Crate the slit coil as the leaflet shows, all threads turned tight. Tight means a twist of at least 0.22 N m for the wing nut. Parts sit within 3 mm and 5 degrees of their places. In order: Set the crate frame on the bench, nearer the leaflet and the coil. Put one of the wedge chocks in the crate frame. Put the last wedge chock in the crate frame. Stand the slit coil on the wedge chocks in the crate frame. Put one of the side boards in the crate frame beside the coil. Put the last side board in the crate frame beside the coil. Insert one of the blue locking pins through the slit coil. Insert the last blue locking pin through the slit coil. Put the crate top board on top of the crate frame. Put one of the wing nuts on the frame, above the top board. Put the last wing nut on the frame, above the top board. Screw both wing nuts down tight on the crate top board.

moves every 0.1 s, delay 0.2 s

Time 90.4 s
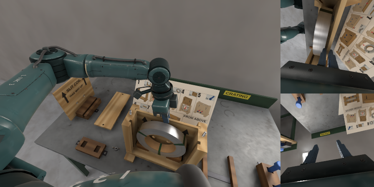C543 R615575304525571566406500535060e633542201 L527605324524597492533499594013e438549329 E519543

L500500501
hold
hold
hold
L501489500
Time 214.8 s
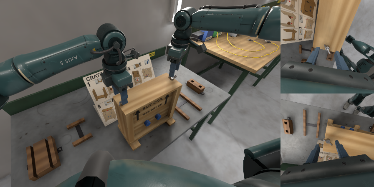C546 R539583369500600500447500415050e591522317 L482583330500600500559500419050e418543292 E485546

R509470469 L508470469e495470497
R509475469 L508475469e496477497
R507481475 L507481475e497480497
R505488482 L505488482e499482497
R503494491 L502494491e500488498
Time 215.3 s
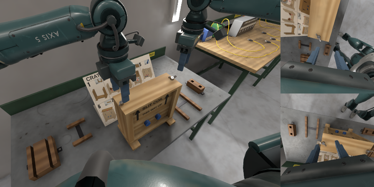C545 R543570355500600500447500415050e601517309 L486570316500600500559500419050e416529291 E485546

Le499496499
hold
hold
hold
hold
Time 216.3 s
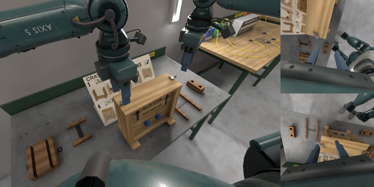C546 R544569353500600499447499415050e602517308 L486569315500600500559500419050e416526291 E485546

hold
hold
hold
hold
hold
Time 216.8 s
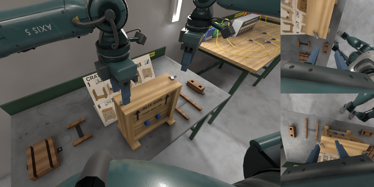C546 R544569353500600499447499415050e602517308 L486569315500600500559500419050e416526291 E485546

done
